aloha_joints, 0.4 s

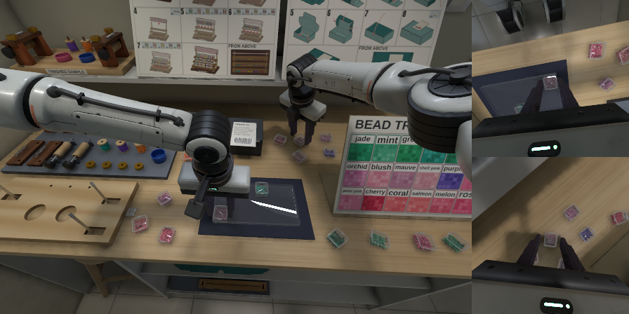R joints 94 7 -123 37 -79 71 -99, 681 -219 30, 19 -25 -95, -78 -62 1, 51. L joints 98 20 -107 111 87 -74 -94, 394 41 34, 9 0 -100, 7 100 0, 39. Torso joints 272. Base. Camera 150 1 482, 69 1 -72, 1 -100 0
[1.716, 0.350, -1.869, 1.932, 1.517, -1.289, -1.633, 0.30, 1.639, 0.117, -2.154, 0.638, -1.378, 1.243, -1.720, 0.40, 0.272, 0.000, 0.000, 0.000]

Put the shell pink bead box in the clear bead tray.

[1.715, 0.350, -1.869, 1.932, 1.517, -1.289, -1.633, 0.30, 1.640, 0.119, -2.153, 0.642, -1.379, 1.241, -1.721, 0.23, 0.272, 0.000, 0.000, 0.000]
